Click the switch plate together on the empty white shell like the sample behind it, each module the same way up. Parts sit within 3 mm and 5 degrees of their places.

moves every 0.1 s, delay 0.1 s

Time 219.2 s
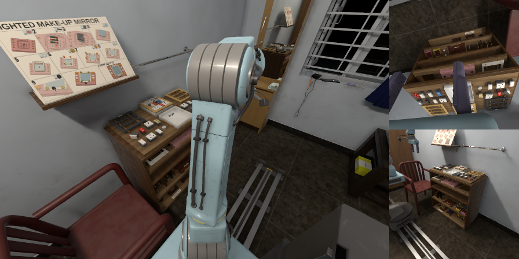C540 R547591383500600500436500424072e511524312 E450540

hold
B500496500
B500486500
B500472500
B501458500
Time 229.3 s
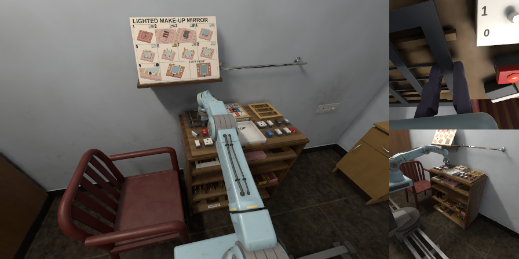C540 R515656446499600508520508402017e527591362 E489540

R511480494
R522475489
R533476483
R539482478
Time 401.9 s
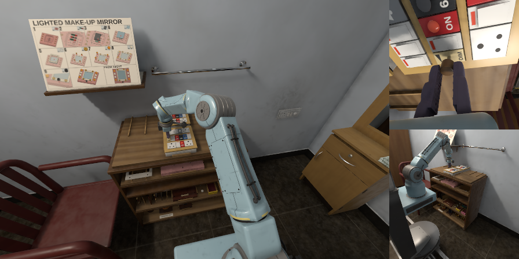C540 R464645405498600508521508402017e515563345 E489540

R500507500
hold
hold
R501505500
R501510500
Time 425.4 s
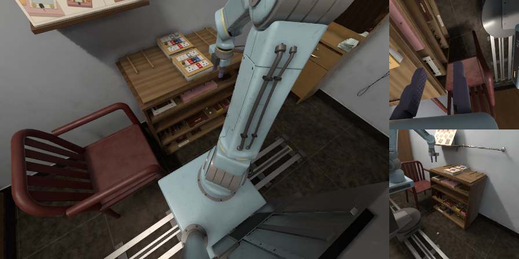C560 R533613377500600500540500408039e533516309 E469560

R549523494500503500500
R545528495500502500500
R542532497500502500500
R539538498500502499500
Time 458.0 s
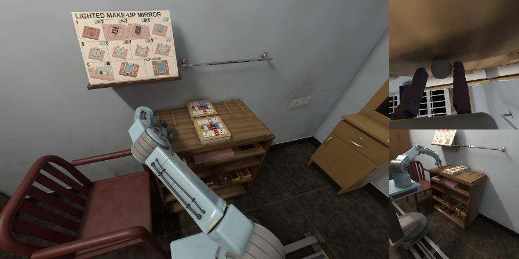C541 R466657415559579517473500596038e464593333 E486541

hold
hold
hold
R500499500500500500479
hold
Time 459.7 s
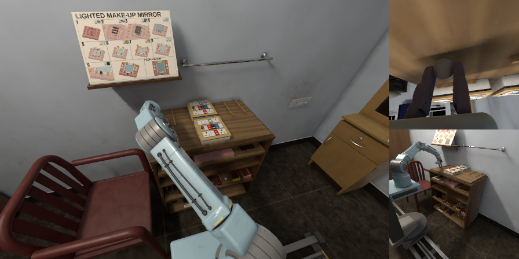C541 R466655414521598506474500596025e475579337 E486541

R498501499490500539500
R499501499489500539500
R500500500489500539500
R499500500489500539500
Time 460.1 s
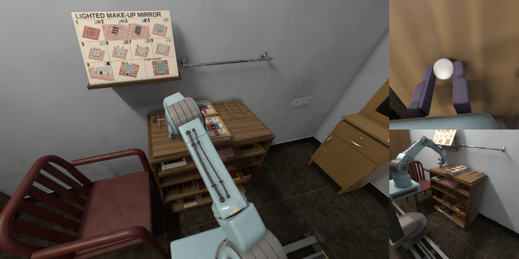C541 R465656414472596493474500597025e499570347 E486541

R499501500490500537500
R499501500491500534500
R500501500493500526500
R500503500495500517500
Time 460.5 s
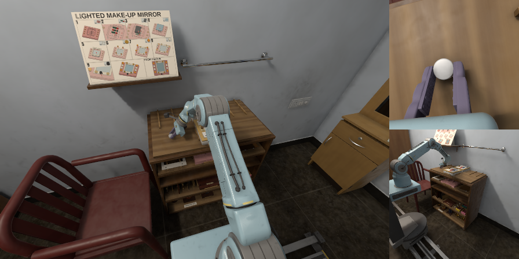C541 R465656414431570482475500597025e519575357 E486541

R499506500497500509500
R500508499
R500505500
hold
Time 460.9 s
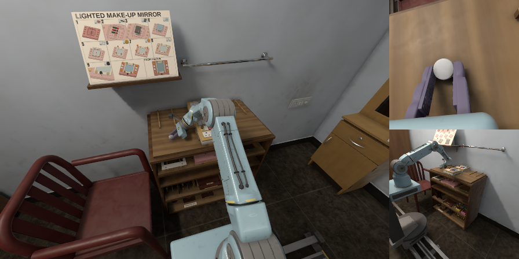C541 R465658413426564481475500597025e522578359 E486541

R500501500
hold
R501501500500500500510
hold
hold
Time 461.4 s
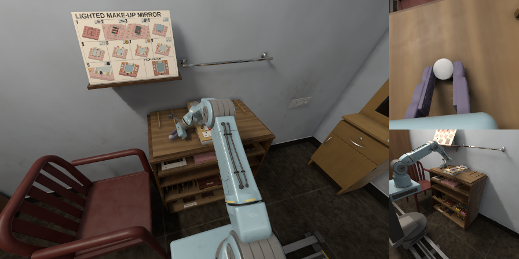C541 R465658414426564481475500597033e522579359 E486541

hold
R499499500
R499494500
R500487500501499500500
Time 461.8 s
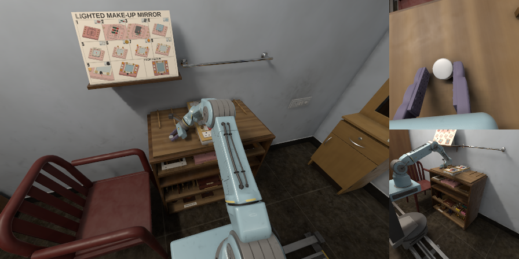C541 R465657413426564481475500597035e522578359 E486541

R501482499507493499500
R501481498514487498500
R500485497521480498500
R500490498526475497500
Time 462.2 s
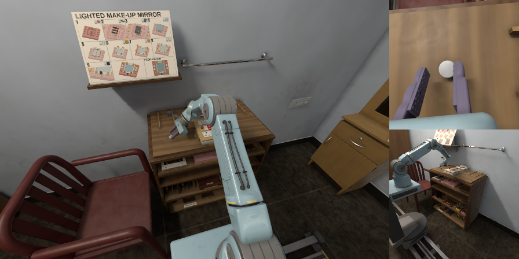C541 R465650413431570480457482589035e522572356 E486541

R501494498528472497500
R501494497528471497500
R501497496526470496500
R501500496524468495500
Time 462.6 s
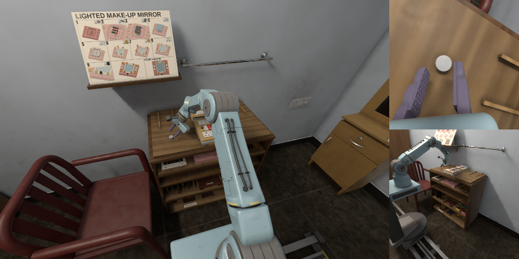C541 R465648412443580484424456548035e521568353 E486541

R500503497522468495500
R501503498522467495500
R501502497522466495500
R501502497520466495500
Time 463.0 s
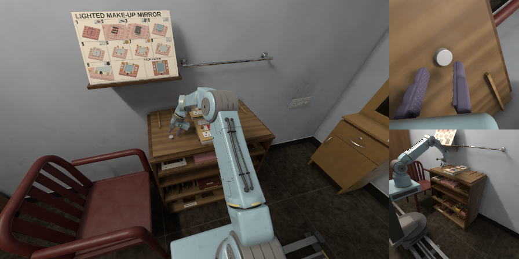C541 R466649410457589487411455490035e520566352 E486541

R500502497518465495500
R500503497516464494500
R501503497515464493500
R501503497514464493500
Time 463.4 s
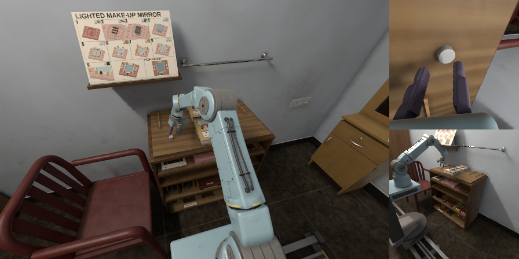C541 R466650409471595490429472435035e517565351 E486541

R501502497512463493500
R501502497511463492500
R501503496509462492500
R501502496507462492500
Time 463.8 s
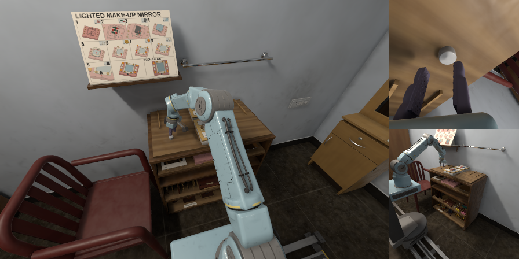C541 R467651408486599495475491404035e515564350 E486541

R501503498506465492500
R500502498506469492500
R500501498504477494500
R501501499502486497500
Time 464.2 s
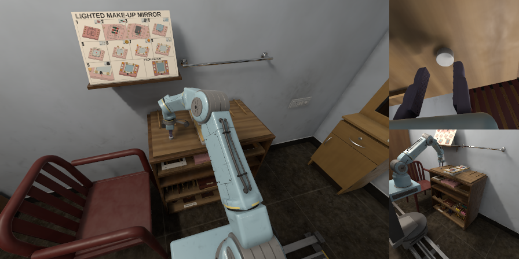C541 R467652407499600499520499402035e512565349 E486541

R501501500501494499500
hold
hold
R500507500500500500500
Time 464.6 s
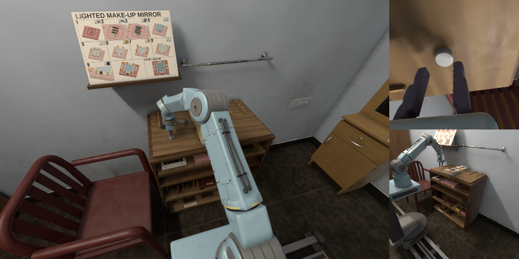C541 R467652407500600500525500403035e511564349 E486541

R500514500
R499517500
R499514500
R500508500
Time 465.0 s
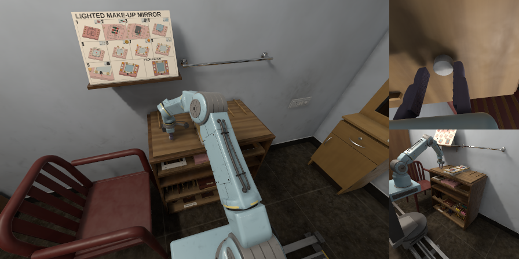C541 R467658407500600500525500403035e511567351 E486541

R500503501
hold
hold
R500500500500500500482
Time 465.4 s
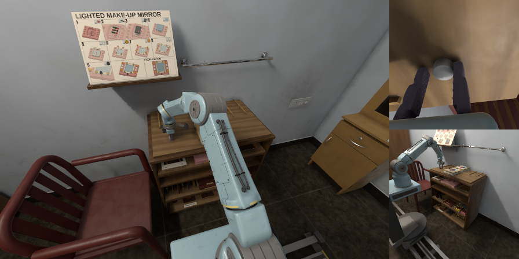C541 R467659407500600500525500403035e511568351 E486541

hold
hold
hold
hold
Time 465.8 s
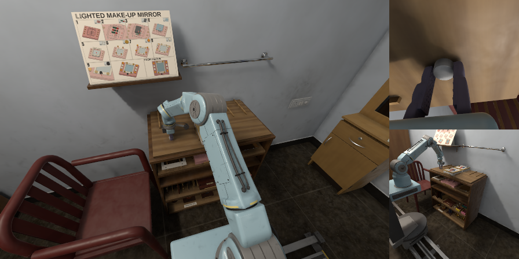C541 R467659407500600500525500403026e511568351 E486541

hold
hold
hold
R502495501
R506489502
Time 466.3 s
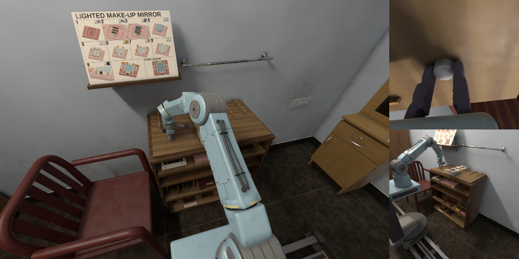C541 R467658407500600500525500403025e511568351 E486541

R517485507
R529484513
R538483517
R541481518
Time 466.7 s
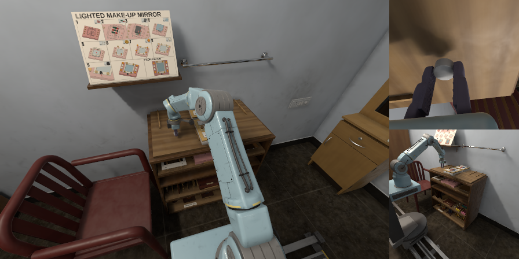C541 R478651412500600500525500403025e518564350 E486541

R542481519
R543482520500499499500
R543484520
R544487520
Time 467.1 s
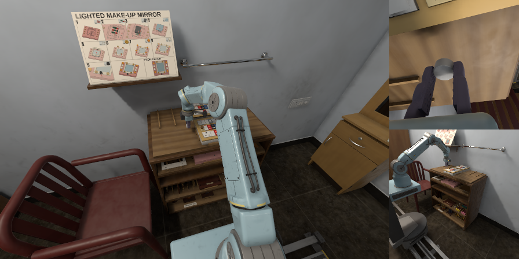C541 R497643420500600500526500403025e528563351 E486541

R545492520
R546498520
R546502520
R545503520
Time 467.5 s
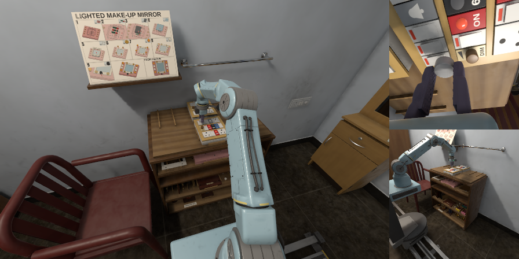C541 R519642430500600500526500403025e537566354 E486541

R542502519
R537502517
R526501512
R516501507
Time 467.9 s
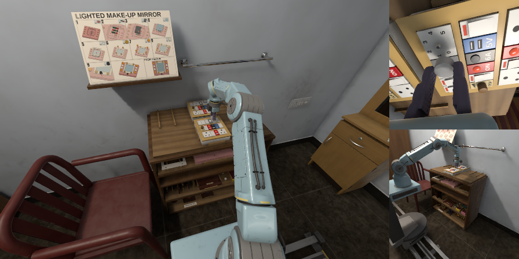C541 R532642436500600500526500403025e543573358 E486541

R507500503
hold
hold
R499500500
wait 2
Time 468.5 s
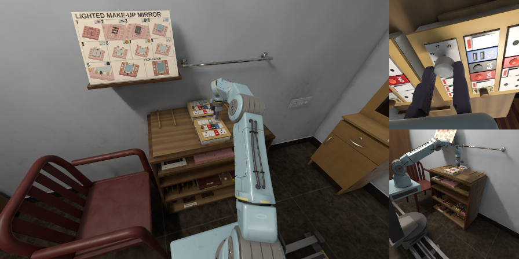C541 R534643437501600500526500403025e544574358 E486541

hold
hold
R499500500
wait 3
R501503501500500501500
R502506502500499502500
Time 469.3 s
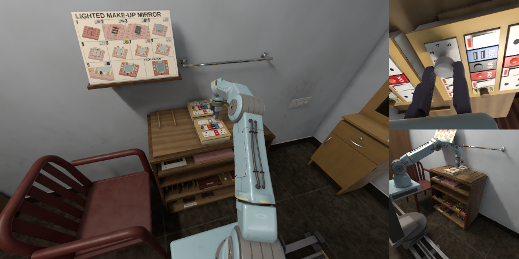C541 R534643437500600500526500403025e544574358 E486541

R502510502
R501511501
R500508500
hold
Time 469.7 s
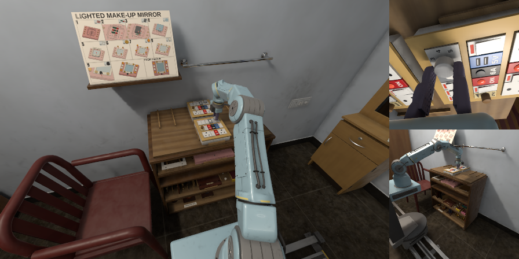C541 R534647438499600500527500404025e545576359 E486541

hold
R499506500
R499511500
R499517500
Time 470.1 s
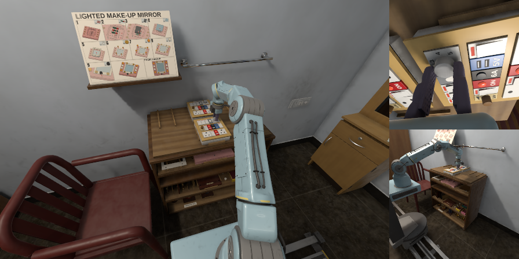C541 R534647438499600501527501404025e545576360 E486541

R499521500499500500500
R499521501
hold
hold
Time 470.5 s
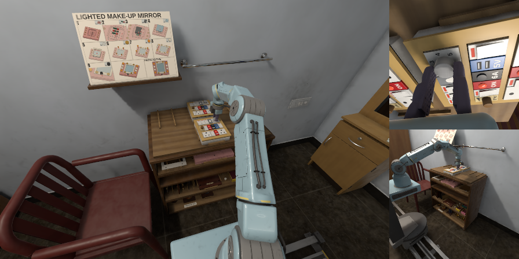C541 R534647438498600502526503404025e546575360 E486541

R499511500
R499502500497500499510
R499500500498500500506
hold
hold
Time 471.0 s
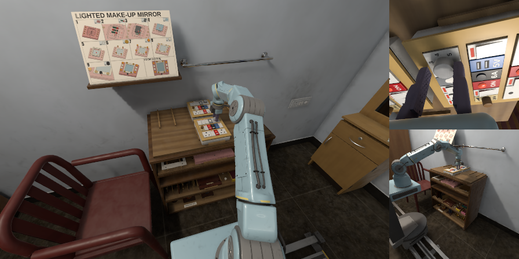C541 R534647437499600500526501404032e545575359 E486541

R499499501
R499493501
R500484500
R507472494
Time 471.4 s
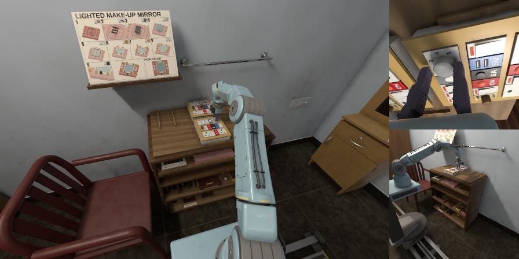C541 R534644437499600500526500404032e545575358 E486541

R516465486500500499540
R525466477
R531471471
R536473466
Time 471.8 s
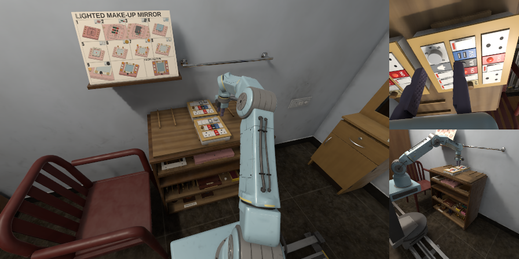C541 R544630428500600500526500404052e551561349 E486541

R536474466
R535475466
R535476467500501500500
R534478468
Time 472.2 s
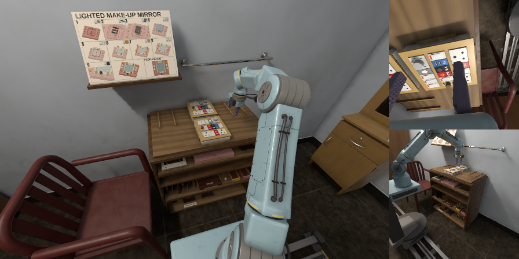C541 R560619413500600500526501403072e559547335 E486541

R531481471
R523486479
R514491487
R506497494
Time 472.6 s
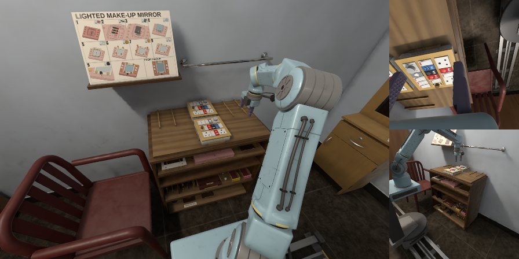C541 R570613404499600500526501403072e562540325 E486541

hold
hold
hold
hold
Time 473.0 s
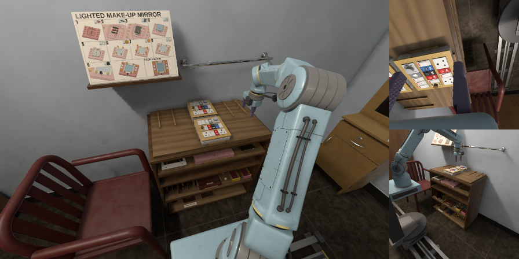C541 R570613403499600500526500403072e562540325 E486541

hold
hold
hold
hold
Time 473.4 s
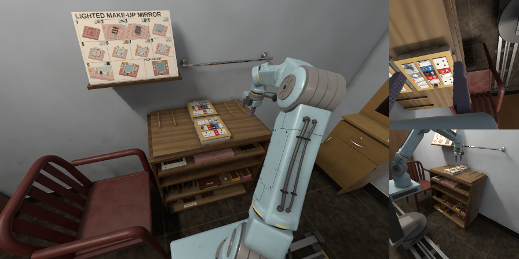C541 R570613403500600500526500403072e562540325 E486541

hold
hold
hold
hold
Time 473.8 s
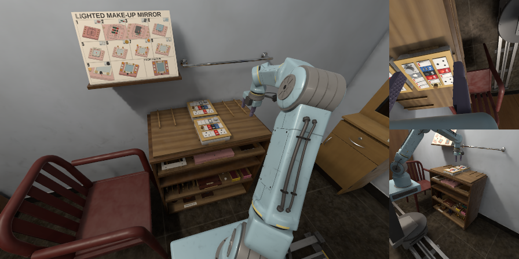C541 R570613403500600500526500403072e562540325 E486541

done
